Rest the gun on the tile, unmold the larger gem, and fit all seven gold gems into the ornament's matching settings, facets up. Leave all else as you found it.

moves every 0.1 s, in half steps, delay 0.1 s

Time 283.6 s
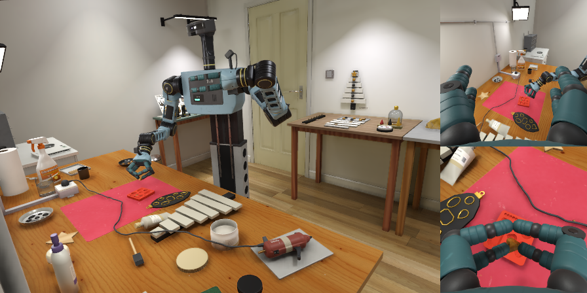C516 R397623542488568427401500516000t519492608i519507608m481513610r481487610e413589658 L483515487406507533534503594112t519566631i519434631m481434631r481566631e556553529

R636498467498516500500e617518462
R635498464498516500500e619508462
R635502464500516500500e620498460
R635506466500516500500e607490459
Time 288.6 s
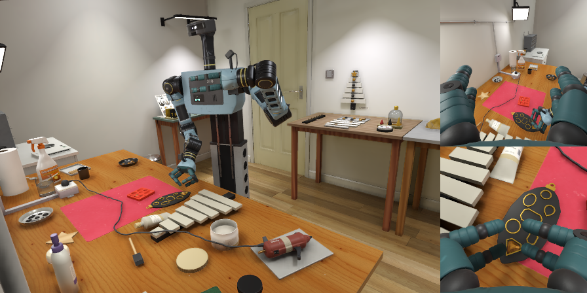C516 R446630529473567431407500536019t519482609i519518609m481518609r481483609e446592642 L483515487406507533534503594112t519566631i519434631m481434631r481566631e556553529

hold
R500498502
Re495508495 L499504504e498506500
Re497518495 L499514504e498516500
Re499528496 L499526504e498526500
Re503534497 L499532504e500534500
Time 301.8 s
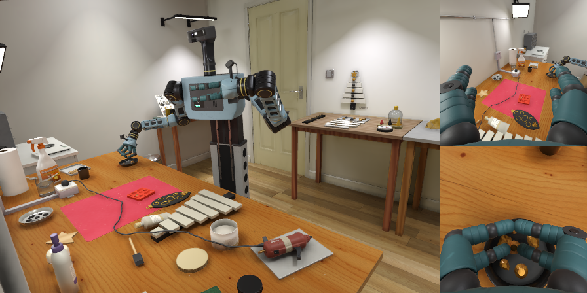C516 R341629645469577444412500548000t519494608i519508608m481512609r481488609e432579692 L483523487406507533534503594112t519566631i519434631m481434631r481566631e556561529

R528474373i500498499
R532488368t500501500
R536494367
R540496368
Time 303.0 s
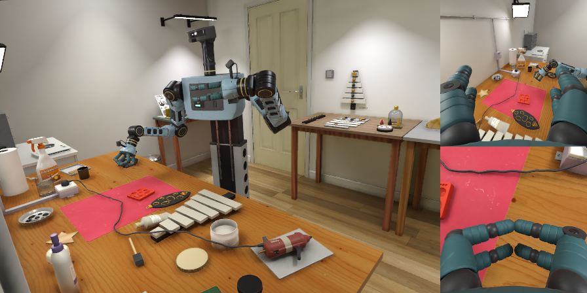C516 R361623581469577444412499547000t519494608i519507608m481509607r481492607e426595670 L483523487406507533534503594112t519566631i519434631m481434631r481566631e556561529

R570498380
R573498382e510520414
R575496385e512516414
R578498388e516512413
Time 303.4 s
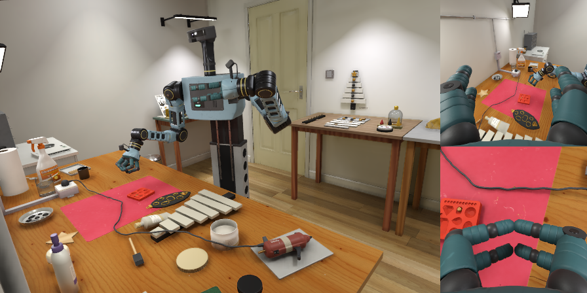C516 R372623561469577444412499547000t519494608i519507608m481509607r481492607e428600655 L483523487406507533534503594112t519566631i519434631m481434631r481566631e556561529

R580498388e522506413
R583498391e526502414
R587496392
R591496395
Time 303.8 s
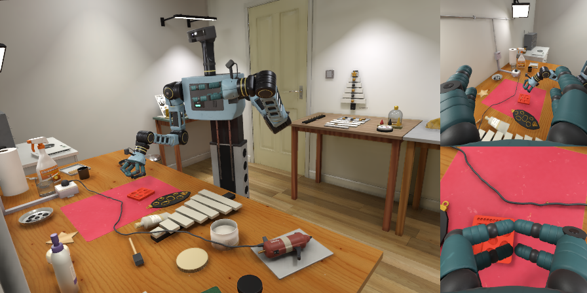C516 R385623542469577444412499547000t519494608i519507608m481509607r481492607e431601641 L483523487406507533534503594112t519566631i519434631m481434631r481566631e556561529

R592498398
R596504401e517484426
R595510404e488484433
R585528416e476484442
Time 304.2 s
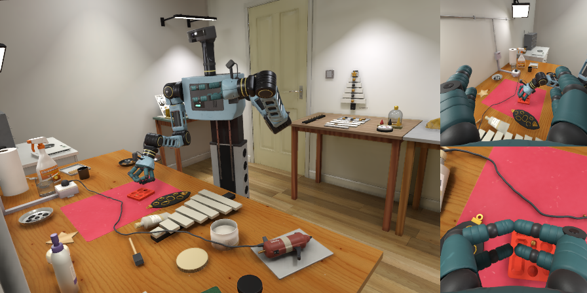C516 R401624524469577444412499547000t519494608i519507608m481509607r481492607e436599627 L483523487406507533534503594112t519566631i519434631m481434631r481566631e556561529

R574544430e474486450
R554550450e477488461
R540542465e485490469
R521528483
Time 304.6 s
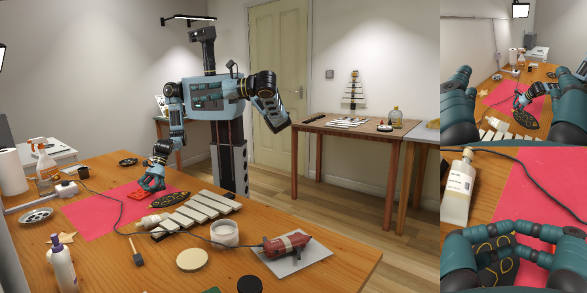C516 R414629511469577444412499547000t519494608i519507608m481509607r481492607e433597618 L483523487406507533534503594112t519566631i519434631m481434631r481566631e556561529

hold
R502504500
hold
hold
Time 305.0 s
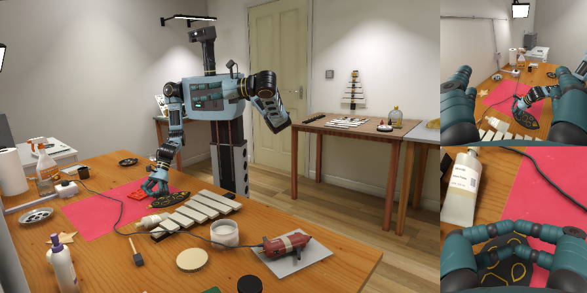C516 R417633508469577444412499547000t519494608i519507608m481509607r481492607e432596616 L483523487406507533534503594112t519566631i519434631m481434631r481566631e556561529

hold
hold
R497498503
hold
R497498503
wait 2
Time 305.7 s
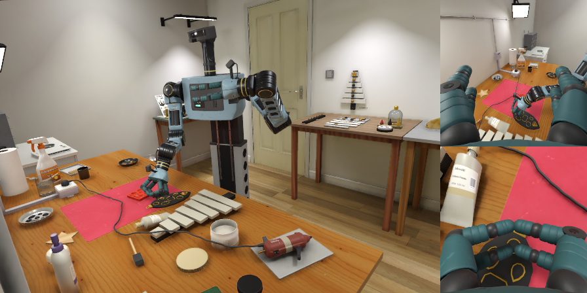C516 R417633508470577444412500547000t519494608i519507608m481509607r481492607e432596616 L483523487406507533534503594112t519566631i519434631m481434631r481566631e556561529

R483480518t500499502i500500502m500502503r500498503
R466460537t500489509i500512510m500513511r500487511
R443448560t500471516i500527516m500523515r500477515
R427446576498502500500t500468514i500531514m500526513r500474513
R415462590i500524508m500522508r500477508e460516568
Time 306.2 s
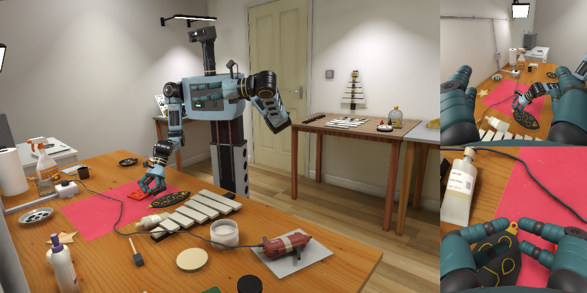C516 R412628513470577444412500547019t519482618i519517617m481519617r481481617e430597620 L483523487406507533534503594112t519566631i519434631m481434631r481566631e556561529

R409478597m500514504r500486504e455512577
R408492602500502500500m500507502e455508586
R407496606e461504589
R410498609502504500500e464500592
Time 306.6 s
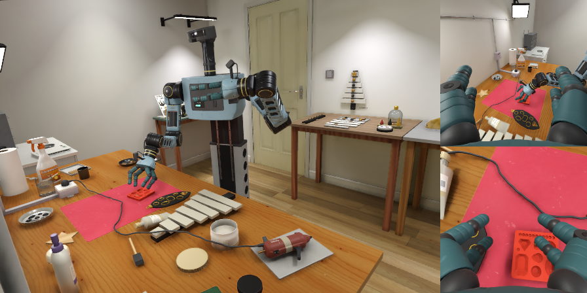C516 R398623528470577443412501548064t519460626i519540625m481540625r481460625e424600633 L483523487406507533534503594112t519566631i519434631m481434631r481566631e556561529

R412498612e466494594
R416500613e469486597
R419500614e473480598
R423500617500502500500e478474602
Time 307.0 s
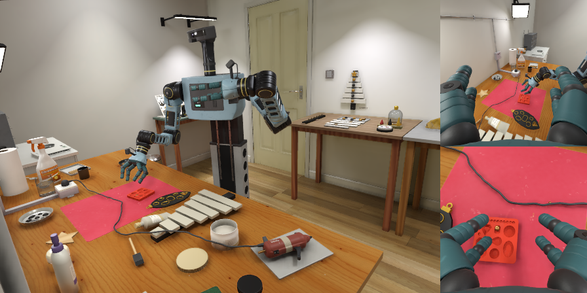C516 R383623545469577444413500549065t519459626i519541625m481541626r481459625e418599649 L483523487406507533534503594112t519566631i519434631m481434631r481566631e556561529

R424500619e483470601
R428498620500504502500e489464600
R432498621
R436498622
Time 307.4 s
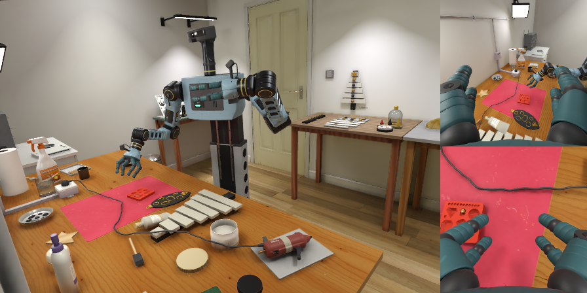C516 R371623565469577444413501550065t519459626i519541625m481541626r481459625e415594666 L483523487406507533534503594112t519566631i519434631m481434631r481566631e556561529

R437500624
R441500625502502500500
R443500628
R448500629502504500500
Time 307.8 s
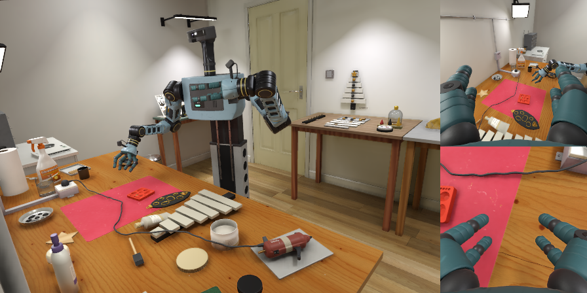C516 R360623585468576444414501550065t519459626i519541625m481541626r481459625e416586682 L483523487406507533534503594112t519566631i519434631m481434631r481566631e556561529

R450500630
R454500631e538450553
R456498633e554474530
R460498634500504502500e566502507
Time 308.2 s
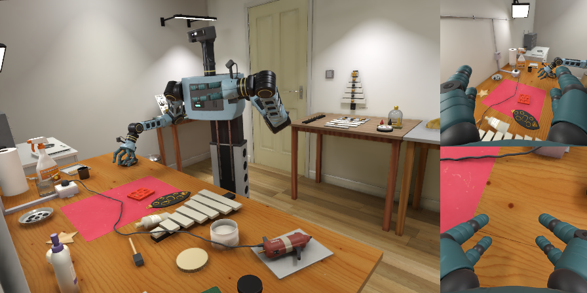C516 R351623606467577445414500551065t519459626i519541625m481541626r481459625e421576693 L483523487406507533534503594112t519566631i519434631m481434631r481566631e556561529

R463498635e566514494
R470500635e557520486
R474500634e539508491
R478500626e526504494
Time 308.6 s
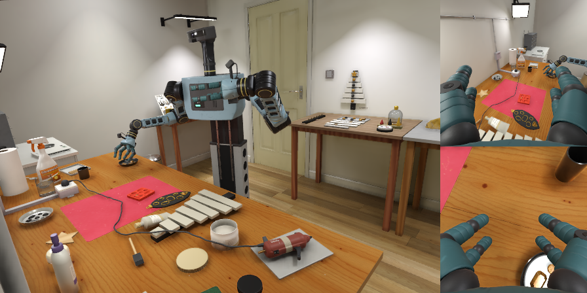C516 R345622629466576445415500553065t519459626i519541625m481541626r481459625e431577694 L483523487406507533534503594112t519566631i519434631m481434631r481566631e556561529

R481500617e517508492
R484500595500502500500e508508492
R489502569e501506496
R493500542e498500500
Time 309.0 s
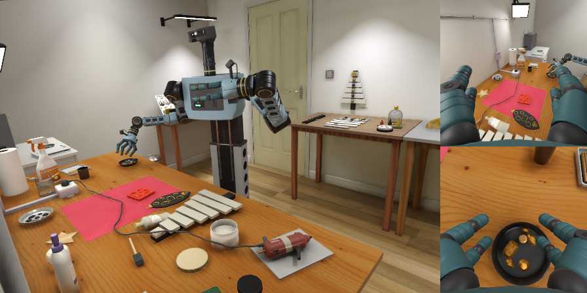C516 R341622648466576445415500553065t519459626i519541625m481541626r481459625e435578693 L483523487406507533534503594112t519566631i519434631m481434631r481566631e556561529

R497500520502502499500
hold
hold
R502500500
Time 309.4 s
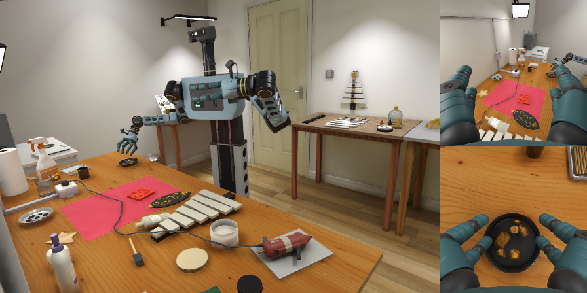C516 R340622653466576446416500554065t519459626i519541625m481541626r481459625e434578693 L483523487406507533534503594112t519566631i519434631m481434631r481566631e556561529

hold
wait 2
R504500501
hold
hold
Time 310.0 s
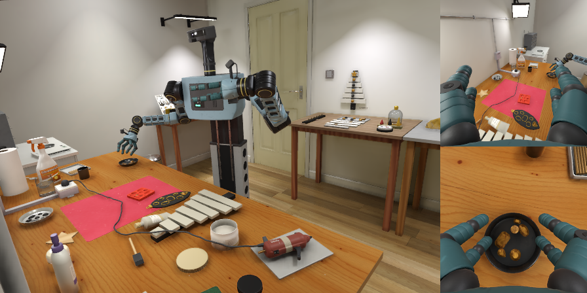C516 R340622653466577446416500554065t519459626i519541625m481541626r481459625e435578693 L483523487406507533534503594112t519566631i519434631m481434631r481566631e556561529

R502500500
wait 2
R503506503502490499500t500510489i500486486m500486486r500514486
R505512505507480498500t500514486
R508518508512468495500t500511487i500488487m500489487r500511487
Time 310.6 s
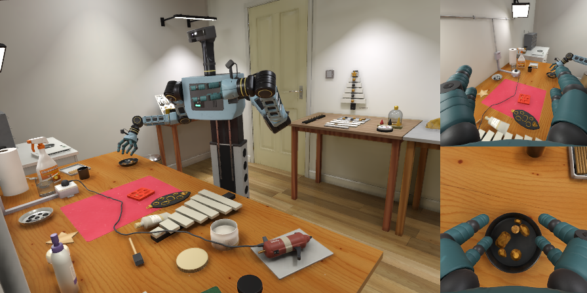C516 R340623653466577446415500553059t518462623i519538623m481538623r481463623e435578693 L483523487406507533534503594112t519566631i519434631m481434631r481566631e556561529

R510522511516462494500t500508492i500492492m500493492r500508492
R510524511518458492500t500508496i500492496m500493496r500508496
R512524511518456494500t500503499i500498499m500498499r500502499e455492505
R514524512520456495500t500502499i500497498m500497498r500503498e460502496
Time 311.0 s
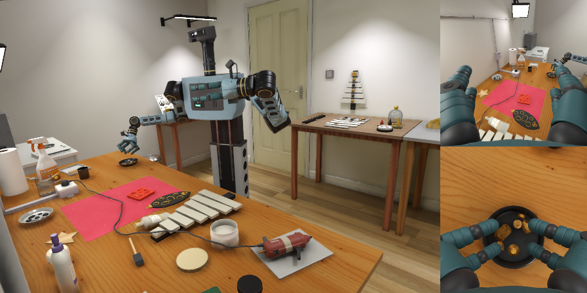C516 R342626654479582447406499535031t519477610i519524610m481524610r481476610e429575695 L483523487406507533534503594112t519566631i519434631m481434631r481566631e556561529

R514524512519456497500t500504499i500496499m500495499r500504499
R512524511519458497500t500502499i500497499m500497499r500503499
R512522509517462496500t500502499i500497499m500497499r500503499
R510518509515468498500t500501500i500499500m500499500r500501500
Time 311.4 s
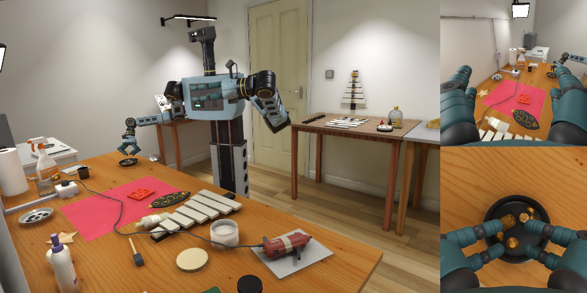C516 R344631656494588453401499510023t519480609i519520609m481520609r481480609e422575695 L483523487406507533534503594112t519566631i519434631m481434631r481566631e556561529

R508512508511476499500i500498499m500498499r500502499
R505506505506486500500i500499500m500499500r500501500
Rt500501499i500498499m500498499r500502499
Rt500501500i500499500m500499500r500501500
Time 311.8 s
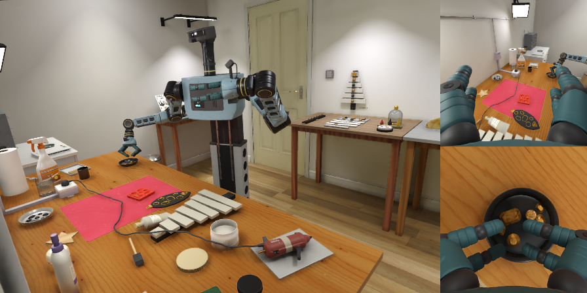C516 R346634657502591459400500495021t519481609i519518608m481519608r481482608e419573696 L483523487406507533534503594112t519566631i519434631m481434631r481566631e556561529

Rt500500501i500500501m500500501r500500501
Rt500500501
hold
R496508501
R488522499
R480532497
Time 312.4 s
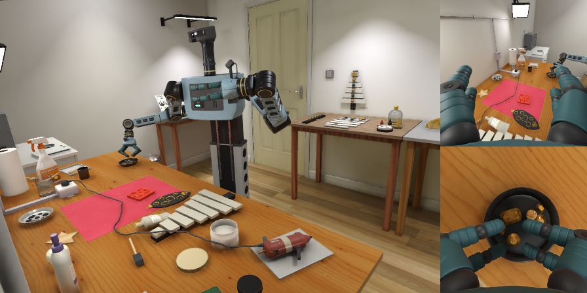C516 R345634657503591459400500494020t519482609i519518609m481518609r481482609e418573696 L483523487406507533534503594112t519566631i519434631m481434631r481566631e556561529

R480534497
R484526498
R492516500
R498506501
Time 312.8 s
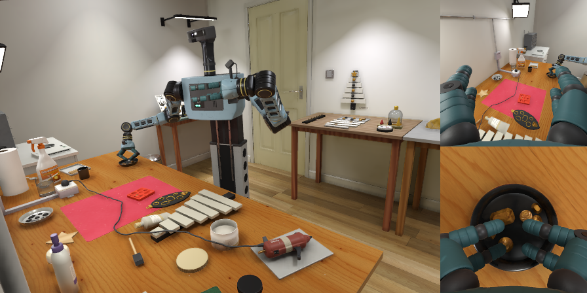C516 R342639657503591459400500494020t519482609i519518609m481518609r481482609e414574693 L483523487406507533534503594112t519566631i519434631m481434631r481566631e556561529

hold
Rr500499501
hold
R500500500r500498502
R495500495
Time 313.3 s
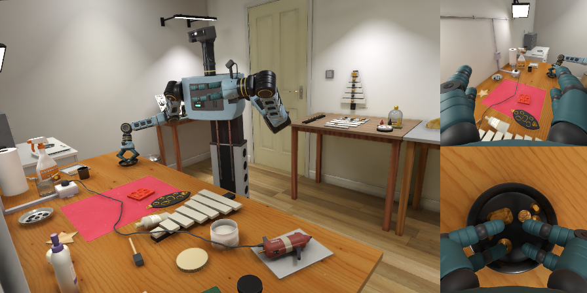C516 R342640657503591459400500494020t519482609i519518609m481518609r481483608e414575693 L483523487406507533534503594112t519566631i519434631m481434631r481566631e556561529

R491500487
R486502482
R486502482
R490502489r500498502
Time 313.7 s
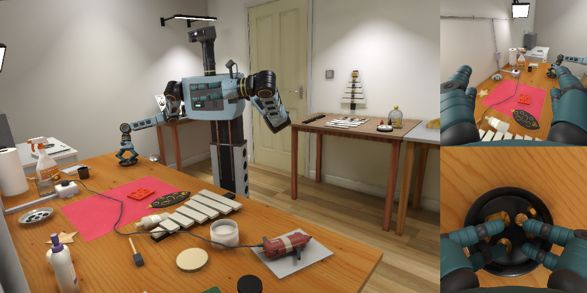C516 R340640655503591459400500494020t519482609i519518609m481518609r481482609e412575692 L483523487406507533534503594112t519566631i519434631m481434631r481566631e556561529

R495500495
R500494500498502501500
R504488501496506501500
R507486504491512502500r500498502
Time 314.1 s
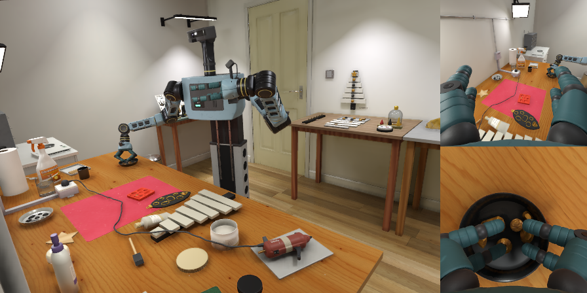C516 R339640653503591459400500494020t519482609i519518609m481518609r481482609e411575692 L483523487406507533534503594112t519566631i519434631m481434631r481566631e556561529

R511488505487518501500r500500499
R513490505485524502500r500501499
R514492503483524502500
R514494503485522500500
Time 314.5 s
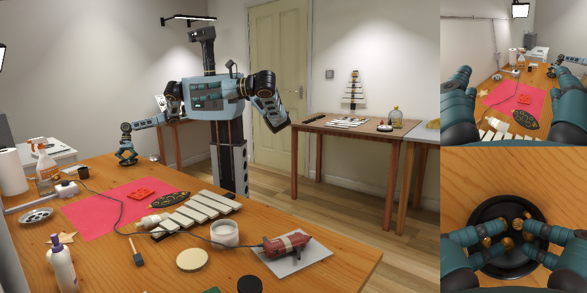C516 R340638654498589454400499503020t519482609i519518609m481518609r481481610e416576692 L483523487406507533534503594112t519566631i519434631m481434631r481566631e556561529

R510494502487516501500
hold
R504498501
R501500502498502500500
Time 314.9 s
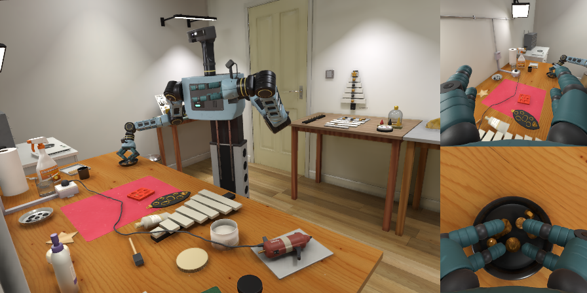C516 R342637654493585448401500514020t519482609i519518609m481518609r481481609e421578692 L483523487406507533534503594112t519566631i519434631m481434631r481566631e556561529

R501500502
hold
hold
R502510500
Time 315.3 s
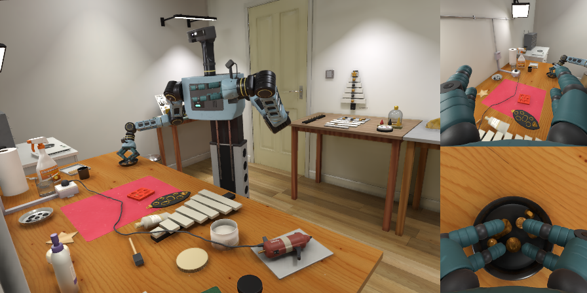C516 R342637654492585448401500514020t519482609i519518609m481518609r481481609e421578692 L483523487406507533534503594112t519566631i519434631m481434631r481566631e556561529

R504522501
R504528501
R501526502
hold
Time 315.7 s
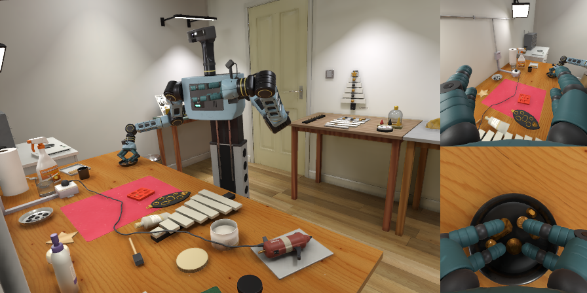C516 R342640654492585448401500514020t519482609i519518609m481518609r481481609e421579691 L483523487406507533534503594112t519566631i519434631m481434631r481566631e556561529

hold
R501506502
hold
hold
Rt500505500i500495500m500496501r500504501
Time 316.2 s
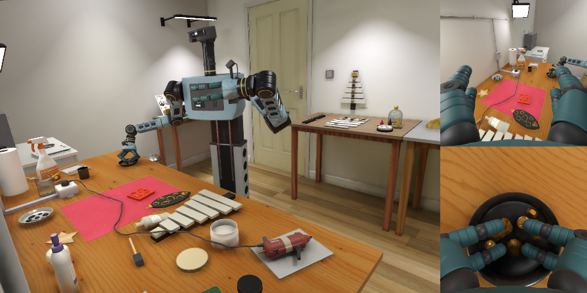C516 R342641654492585448401500514020t519482609i519518609m481518608r481482608e421579691 L483523487406507533534503594112t519566631i519434631m481434631r481566631e556561529

hold
Rt500505500i500495500m500496501r500504501
Rt500505500i500495500m500496501r500504501
Rt500505500i500495500m500500501r500499501
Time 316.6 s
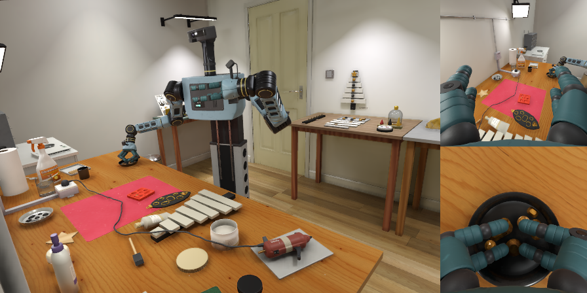C516 R342641654492585448401500514010t519487609i519513609m481515609r481486608e421579691 L483523487406507533534503594112t519566631i519434631m481434631r481566631e556561529

Rt500505500i500495500
Rt500505500i500495500
Rt500505500i500495500
Rt500500499i500499499m500499500r500501500
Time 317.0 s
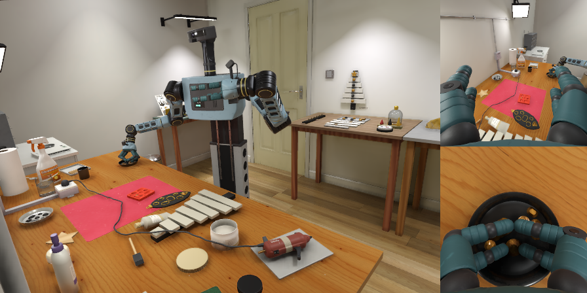C516 R342641654492585448401500514000t519493609i519508609m481514608r481485608e421579691 L483523487406507533534503594112t519566631i519434631m481434631r481566631e556561529

Ri500499498m500498499r500502499
Rt500500498
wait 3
R501496502
R501482502
R500470502
R500460502
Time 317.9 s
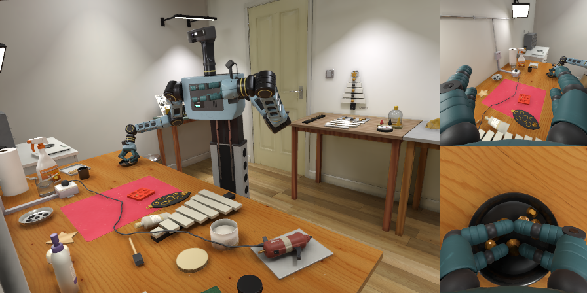C516 R342640654492585448401500514000t519493608i519507608m481514608r481485608e421579691 L483523487406507533534503594112t519566631i519434631m481434631r481566631e556561529

R502466500
hold
hold
hold
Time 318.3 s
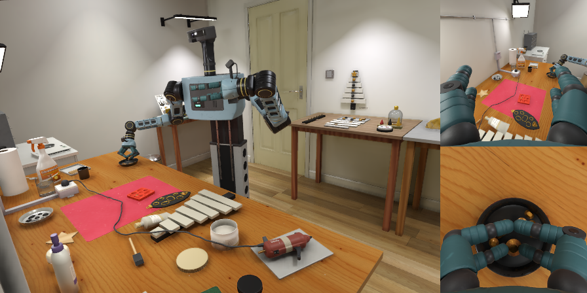C516 R342635654492585448401500515000t519493608i519507608m481514608r481485608e421578692 L483523487406507533534503594112t519566631i519434631m481434631r481566631e556561529

hold
R507478481
R515458458
R522442429
R530442407
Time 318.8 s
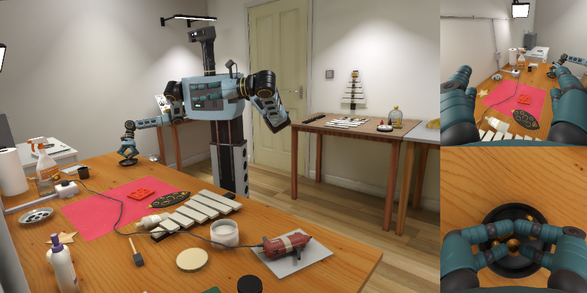C516 R342633652492585448401500514000t519493608i519507608m481514608r481485608e422577693 L483523488406507533534503594112t519566631i519434631m481434631r481566631e556561529

R534456389
R539474378
R542488375
R547496374
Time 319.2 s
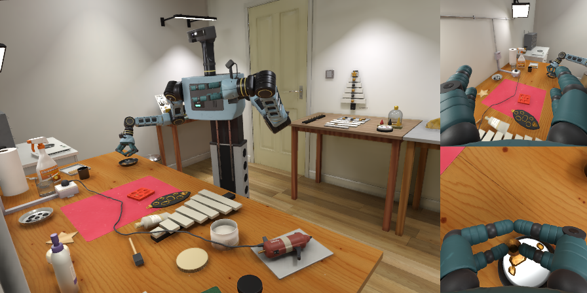C516 R348624634492585448401500515000t519493608i519507608m481514608r481485608e423578692 L483523487406507533534503594112t519566631i519434631m481434631r481566631e556561529

R551498375
R555498374
R558498377
R560498377
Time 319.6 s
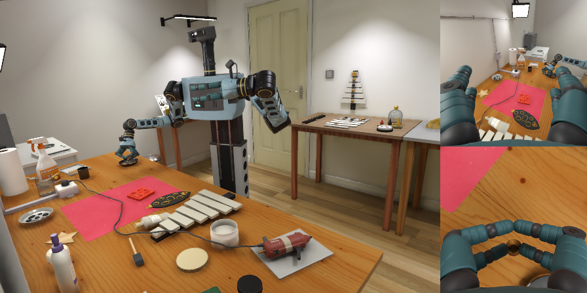C516 R356624613492585448401500515000t519493608i519507608m481514608r481485608e421582688 L483523487406507533534503594112t519566631i519434631m481434631r481566631e556561529

R564498380
R569498381
R573498384
R574498387
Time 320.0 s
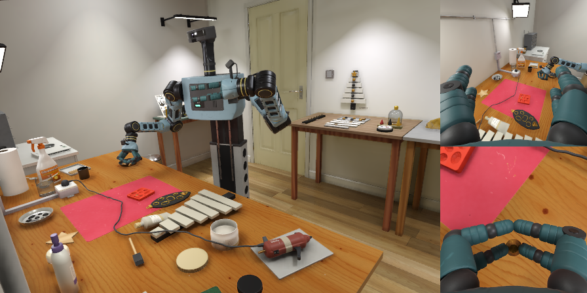C516 R366624592492585448401500515000t519493608i519507608m481514608r481485608e418588680 L483523487406507533534503594112t519566631i519434631m481434631r481566631e556561529

R578498390
R582498391
R585498394
R588498397
